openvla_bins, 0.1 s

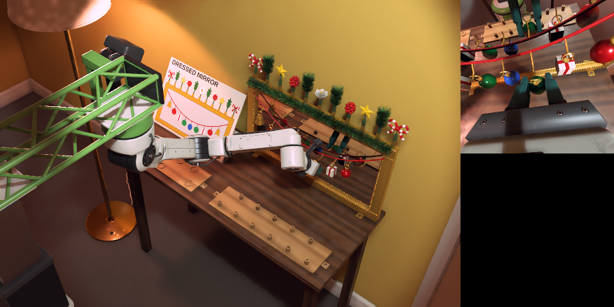R 308 51 1959, 47 15 87, 75 45 -48, 33. Base. Camera 1545, 0 -73 -69

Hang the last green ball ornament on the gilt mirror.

131 125 132 128 128 128 76 128 128 128
